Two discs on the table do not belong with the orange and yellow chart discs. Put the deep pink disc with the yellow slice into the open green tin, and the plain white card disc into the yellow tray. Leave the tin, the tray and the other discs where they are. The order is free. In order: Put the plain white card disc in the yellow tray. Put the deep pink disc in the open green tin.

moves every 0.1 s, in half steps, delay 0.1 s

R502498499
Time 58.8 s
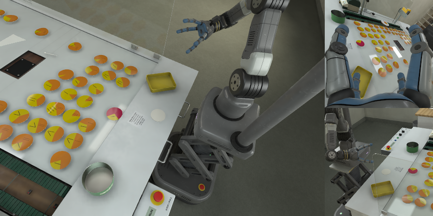C554 R548621434414524454460525588126t500427623i572500623m500572623r428500623e600561410

R502504499
R502516499e500518500
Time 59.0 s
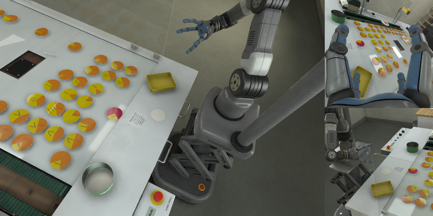C554 R548621434414524454460525588126t500427623i572500623m500572623r428500623e600561410

R500532500e500536500
R500546500e500546500
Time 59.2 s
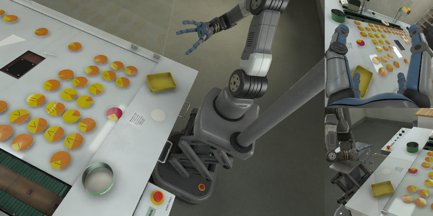C554 R548624434414524454460525588126t500427623i572500623m500572623r428500623e600563410

R500546500e499546503
R502544499e501544502
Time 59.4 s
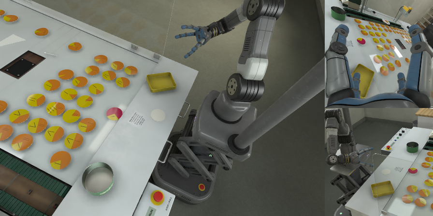C554 R548629434414524454460526588126t500427623i572500623m500572623r428500623e600568410

R502540499e500542500
R502534499e501538497
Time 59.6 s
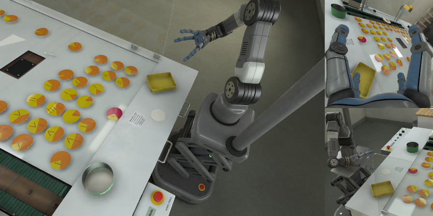C554 R548634434414524454460525588126t500427623i572500623m500572623r428500623e600573411

R502518499e500528493
hold
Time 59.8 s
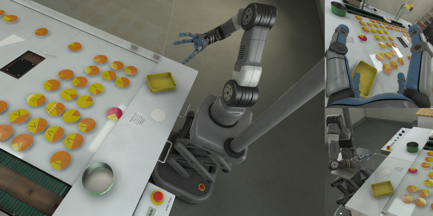C554 R548638434414524454460526588126t500427623i572500623m500572623r428500623e600577411

hold
hold
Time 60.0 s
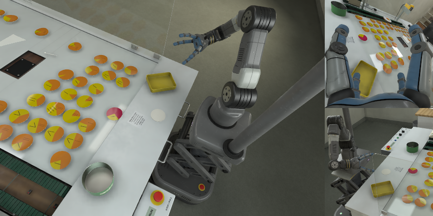C554 R548638434414524455460525588126t500427623i572500623m500572623r428500623e600579410

hold
R500500500
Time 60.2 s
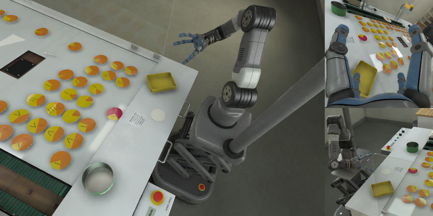C554 R548638434414524454460525588126t500427623i572500623m500572623r428500623e600578410

Ri502500499r498500499
Ri508500496r492500496
Ri516500491r484500491
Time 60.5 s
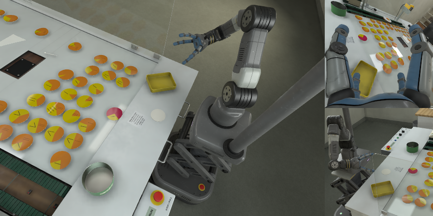C554 R548638434414524454460525588126t500427623i573500623m500572623r427500623e600579410

Ri516500491r484500491
Ri514500491r486500491
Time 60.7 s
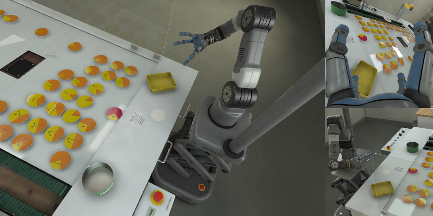C554 R548638434414524454460525588126t500427623i582500619m500572623r418500619e600579410

Ri510500493r490500493
Ri508500494r492500494
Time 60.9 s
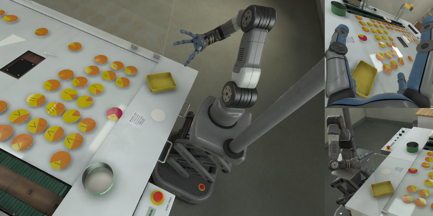C554 R548638434414524454460525588126t500427623i590500614m500572623r410500614e600579410

hold
hold
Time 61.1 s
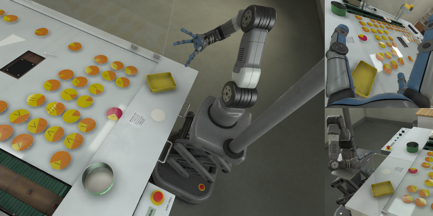C554 R548638434414524454460525588126t500427623i595500610m500572623r405500610e600579410

R496496483518500502500t500511500m500488500
R487494463537500504500t500512500
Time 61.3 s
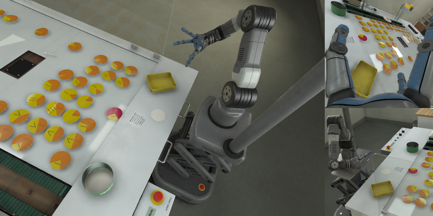C554 R548638434414525455460524589126t500428623i596500608m500572623r404500608e600579410

R478496435548496499500t500511500m500489500
R470502417549494491500t500508499m500490499
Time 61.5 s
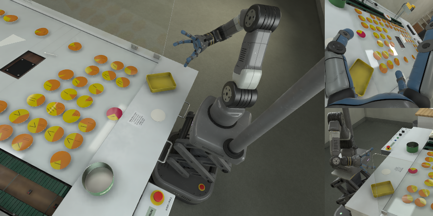C554 R546637429414530459460509591111t500438624i597500608m500562624r403500608e599575404

R468510410545492484500t500506500m500490500
R469516415541490479500t500506500m500491500
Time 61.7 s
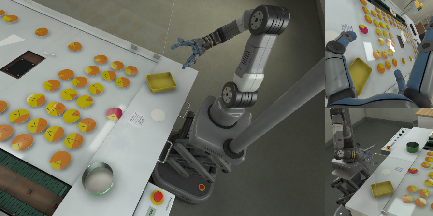C554 R542638420416541464458494591102t500442623i597500608m500557623r403500608e598570393

R470522421536488475500t500506500m500496500
R472528427531488474500t500501500
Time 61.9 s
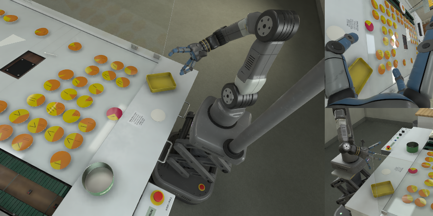C554 R539641410422553468454484587093t500445623i597500608m500552624r403500608e599567382

R475532435528490474500t500500501i499500501m500493500r501500501
R478536440527488472500t500501500i499500500m500499500r501500500
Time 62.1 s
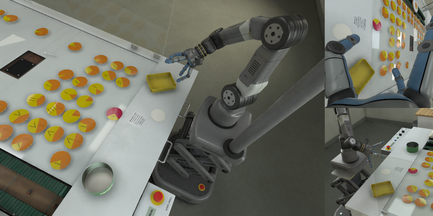C554 R536645402429564472448479583091t500447623i596500608m500551623r403500608e600566373

R480540446526488470500t500504500
R482542452524488471500m500496500
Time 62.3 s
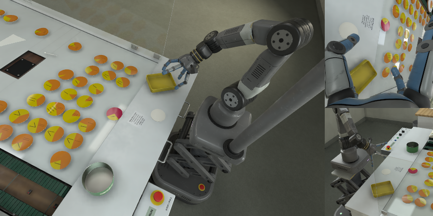C554 R533649396437574476442477578088t500447624i595500610m500548623r405500610e603566368

R484546458521488471500i502500498m500501500r498500498
R484550462519488470500t500502500m500495500
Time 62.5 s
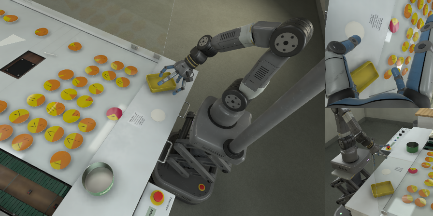C554 R532655391447583480437477574084t500450624i593500612m500548623r407500612e604566368

R485552467519488470500t500500499m500503500
R485552471519488470500
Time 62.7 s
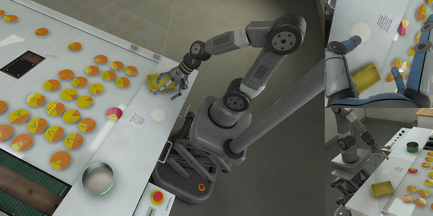C554 R530661387458589485431479569083t500451624i593500611m500547624r407500611e601566370

R489556476516488470500t500499500
R492560481515488468500
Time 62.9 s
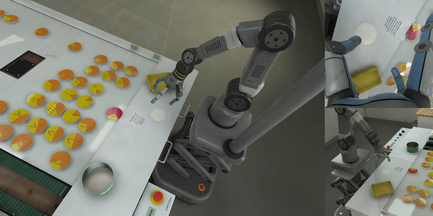C554 R529667384469594489425483564085t500450623i593500611m500549624r407500611e595566373

R494564485514488467500
R495562489513490469500
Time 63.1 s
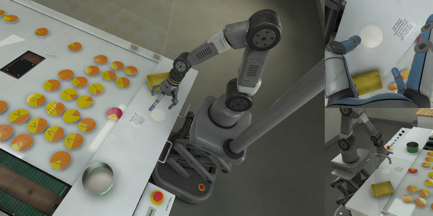C554 R528674382482598494421489560086t500450623i593500611m500550624r407500611e586568374

R497554492509492474500
R499540496506494481500
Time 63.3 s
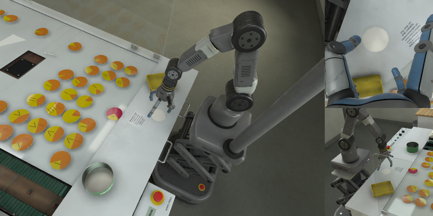C554 R527681380493600498418496557087t500450623i593500611m500550624r407500611e576571375

R502520499503496491500
hold
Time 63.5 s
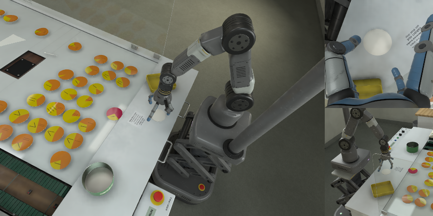C554 R527685380500600500416500555087t500450623i593500611m500550624r407500611e570574374

R504498502500500500500
hold
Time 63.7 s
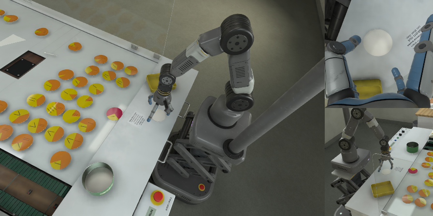C554 R527686380500600500416500555087t500450623i593500611m500550624r407500611e569574374

R503502501
R504528499
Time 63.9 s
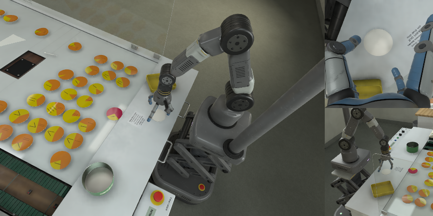C554 R527686380500600500416500555087t500450623i593500611m500550624r407500611e569574374

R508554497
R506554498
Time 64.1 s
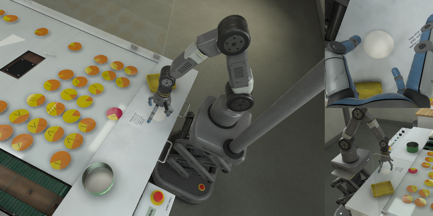C554 R528690380500600500416500555087t500450623i593500611m500550624r407500611e567576375

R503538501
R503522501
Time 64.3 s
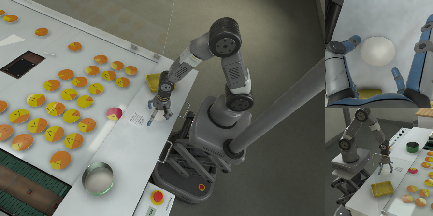C554 R528696380500600500416500555087t500450623i593500611m500550624r407500611e562579375

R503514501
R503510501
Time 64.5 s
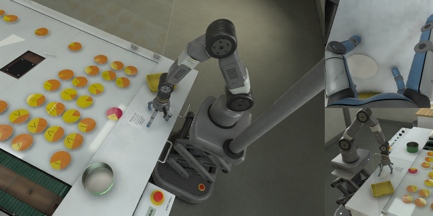C554 R528698380500600500416500555087t500450623i593500611m500550623r407500611e560580376

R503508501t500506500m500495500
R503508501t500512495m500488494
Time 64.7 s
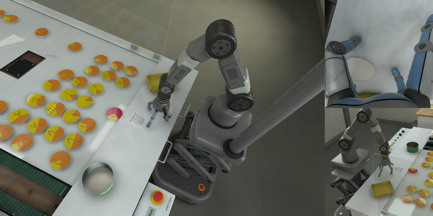C554 R528699380499600500416499555086t500450623i593500611m500550623r407500611e559581376

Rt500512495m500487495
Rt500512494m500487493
